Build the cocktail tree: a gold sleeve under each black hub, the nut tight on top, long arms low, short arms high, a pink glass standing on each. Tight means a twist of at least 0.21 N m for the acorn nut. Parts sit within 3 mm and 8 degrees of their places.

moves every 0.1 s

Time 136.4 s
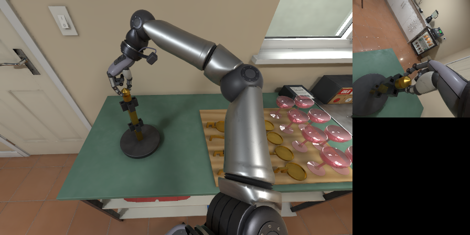C546 R454564347500600500406500466006t501525604i524551605m505537564r492534556e535540320 E463546

Rt512506498i493494497
R500500499t512508498i494493497
Rt511509498i494492498
Rt510510498
Rt505500500i497501500
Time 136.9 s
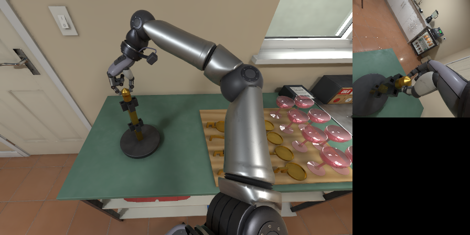C546 R454564347500600500406500466013t510521605i513556606m505537564r492534556e535540320 E463546

Rt504497500i499503500
Rt502496500i499504500
Rt499497500i502503500
Rt491499500i508500500
Rt485504500i513496500
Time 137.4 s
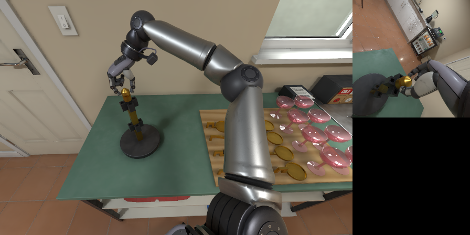C546 R454564347500600500406500466019t511517605i515560606m505537564r492534556e535540320 E463546

Rt485507499i514493499
Rt491509499i508493499
Rt500509500i501491499
Rt506510500i495490498
Rt508510500i493490498
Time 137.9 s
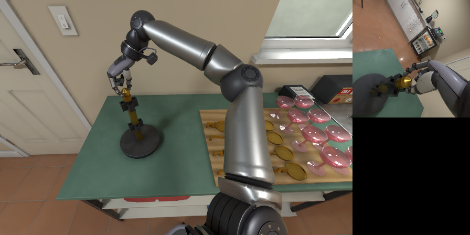C546 R454564347500600500406500466004t498526605i527549605m505537564r492534556e535540320 E463546

Rt509506500i495493498
Ri495494498
Rt510505499i494494497
Rt511506498
Rt511506498i493494497
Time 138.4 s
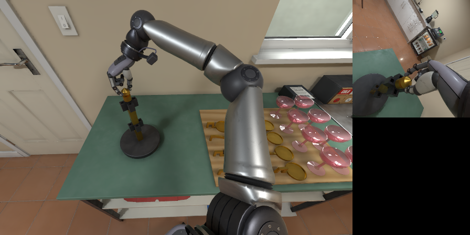C546 R454564347500600500406500466008t502524605i522552605m505537564r492534556e535540320 E463546

Rt512508498i494493497
Rt512509498i494492497
Ri495491497
Rt508511497
Rt504499499i498502500
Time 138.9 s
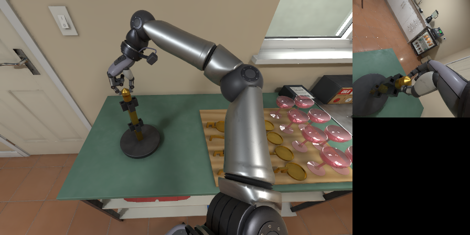C546 R454564347500600500406500466013t512520605i513556605m505537564r492534556e535540320 E463546

Rt502496499i499504500
Rt500496500i500504500
Rt494498500i505502500
Rt488502500i512498500
Rt484506500i515494500
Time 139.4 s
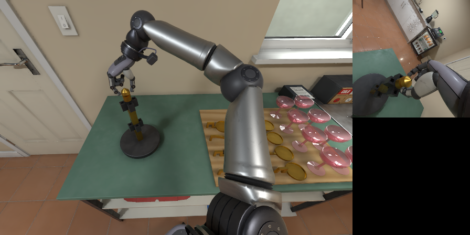C546 R454564347500600500406500466018t508517604i518559606m505537564r492534556e535540320 E463546

Rt488508500i510492500
Rt496509500i503492499
Rt505511499i497490498
Rt508511499i494490497
Rt509506500
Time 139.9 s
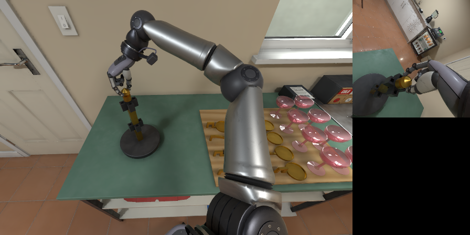C546 R454564347500600500406500466004t499527604i526549605m505537564r492534556e535540320 E463546

Rt509505500i495493498
Rt510505500i495494498
Rt510505499i494494497
Rt511506498i493494497
Rt512507498i493493497
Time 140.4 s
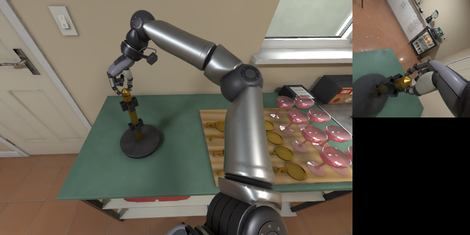C546 R454564347500600500406500466009t502523604i522553605m505537564r492534556e535540320 E463546

Rt512508497i494493497
Rt511509497i495491497
hold
Rt505500500i497501500
Rt503497500i498504500
